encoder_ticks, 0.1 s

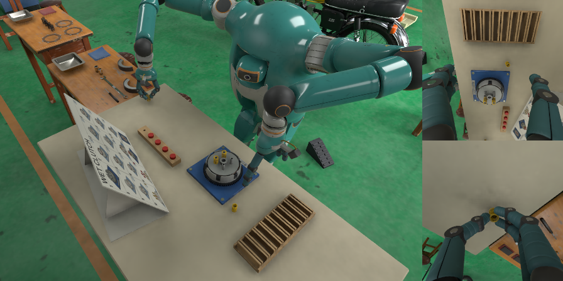R joints 73 89 -75 120 82 -71 91, 398 -349 34, 4 -5 -100, 76 -64 6, 6, tips 0 -12 145, 12 10 147, -12 11 147. L joints 135 90 -121 110 -69 77 37, 427 348 205, 0 1 -100, 100 0 0, 126, tips 0 76 145, 12 -74 146, -12 -74 147. Torso joints 460. Base. Camera 882 630 848, -46 -52 -72, -76 65 1
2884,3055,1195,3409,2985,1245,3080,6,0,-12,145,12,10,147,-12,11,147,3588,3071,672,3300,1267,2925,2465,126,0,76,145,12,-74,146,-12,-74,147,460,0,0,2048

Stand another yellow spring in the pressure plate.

2909,3059,1214,3426,3010,1211,3093,0,0,0,140,12,1,143,-12,1,143,3588,3071,672,3300,1267,2925,2464,126,0,76,145,12,-73,146,-12,-73,146,460,0,0,2048
